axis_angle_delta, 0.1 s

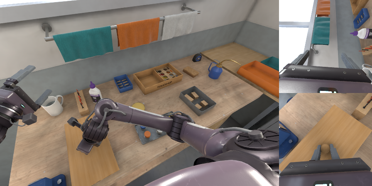R 434 73 72, 33 33 -88, 71 -71 0, 29. L 605 135 330, 78 -62 3, 7 3 -100, 110. Base. Head -27 47. Camera 127 -34 641, 61 -31 -73, -45 -89 0

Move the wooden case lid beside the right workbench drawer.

right position: 0.2 -2.6 2.5; rotation: -0.04 0.03 -1.00 2.0; gripper: 0.0
left position: 0.0 0.0 0.0; rotation: 0.99 0.03 -0.10 0.1
base: 0.0 0.0 0.0
